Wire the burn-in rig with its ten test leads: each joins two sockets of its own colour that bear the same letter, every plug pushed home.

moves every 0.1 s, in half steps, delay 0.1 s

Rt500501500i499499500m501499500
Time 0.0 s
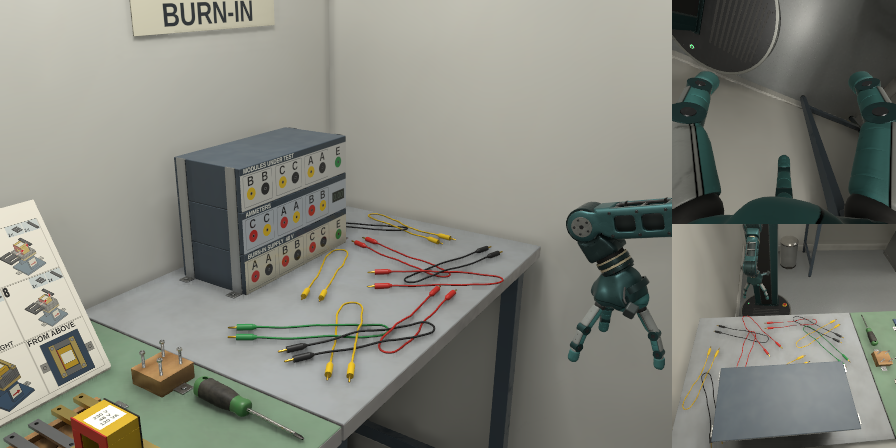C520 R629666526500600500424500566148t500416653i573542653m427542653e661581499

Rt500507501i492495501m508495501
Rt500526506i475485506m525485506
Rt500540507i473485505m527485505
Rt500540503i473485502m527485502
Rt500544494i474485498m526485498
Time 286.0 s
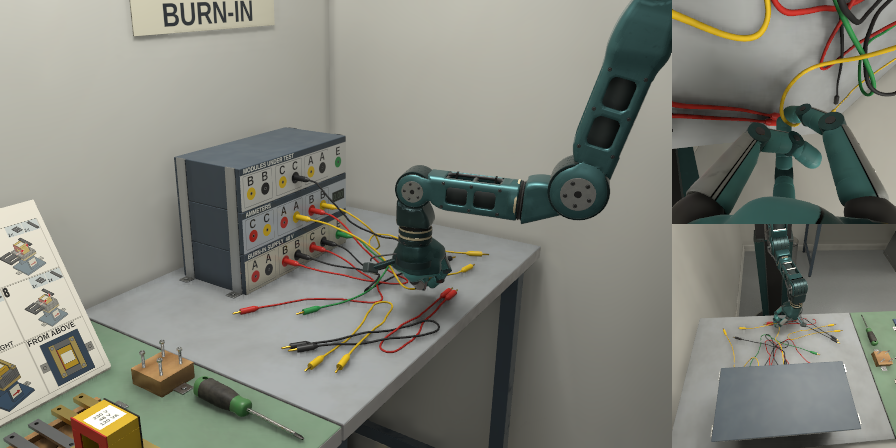C520 R544645549526578557532437571013t500529606i507504651m494503650e597582506

R500500500498500501500
hold
Ri510506502m491505502
Rm489506502
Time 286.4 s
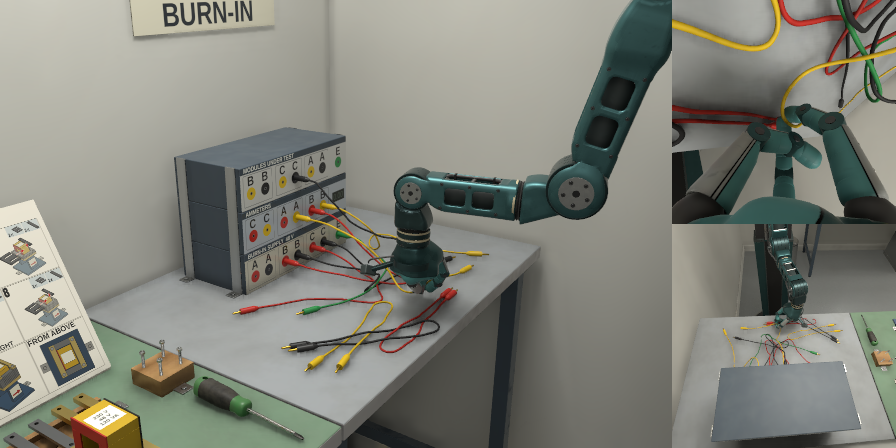C520 R544645548525579556533439572013t500530606i507504651m494503651e596582506

hold
hold
hold
hold
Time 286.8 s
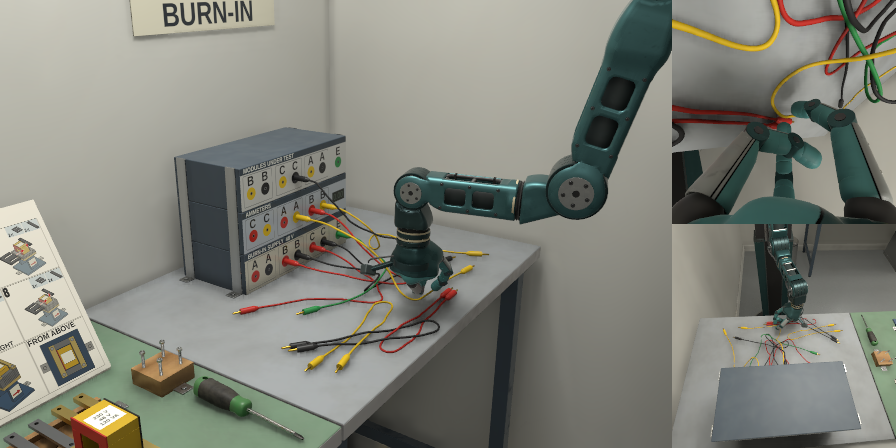C520 R544645548525579556533439572028t500530606i516509652m484509652e596582506

hold
hold
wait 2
R513490518500502500500
R529480539500506500500
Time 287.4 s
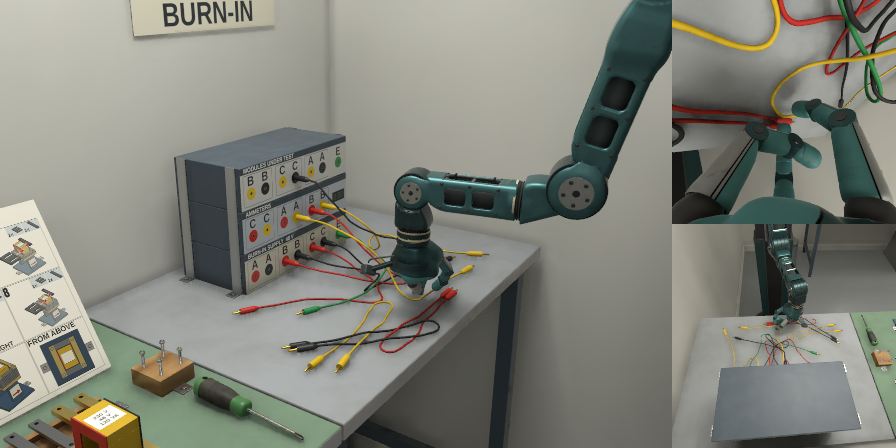C520 R544645548525579556533439572029t500529606i517510653m483510653e597582506

R544482561498514501500
R553488574498520501500
R556492580498524501500
R556492580498526501500
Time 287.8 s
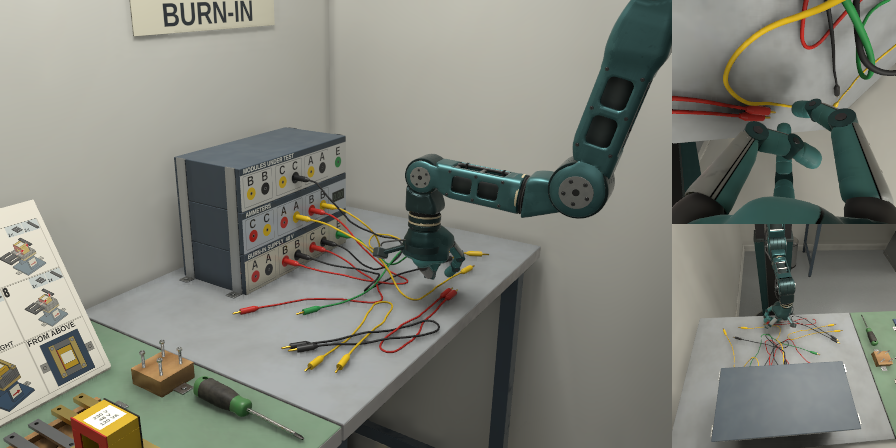C520 R553642560530580552540440569029t500530606i517510653m483510653e599582509

R549496571498522501500
R544504561500516500500
R530512543500510500500
R519518524
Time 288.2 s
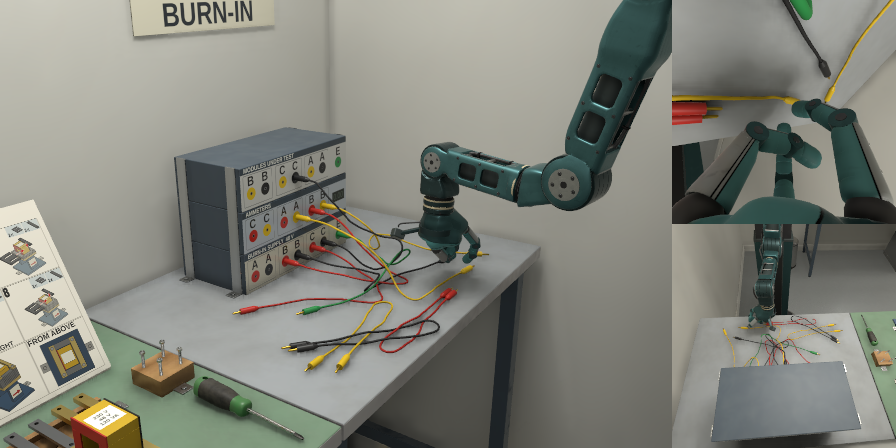C520 R564642576537581545552442563029t500529606i517510653m483510653e599581515

R507512510
hold
hold
hold
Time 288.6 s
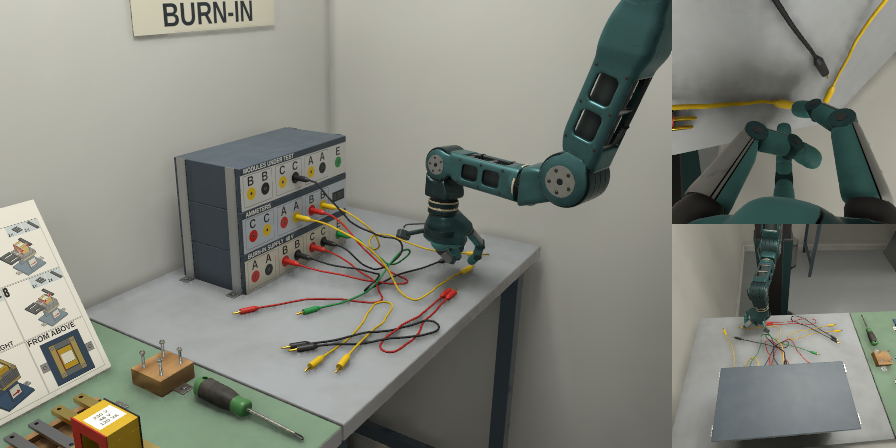C520 R567644579538581544553442562029t500530606i517510653m483510653e599580516

R504518504500506500500
R506532508500510500500
R504530507500508500500
R501520502
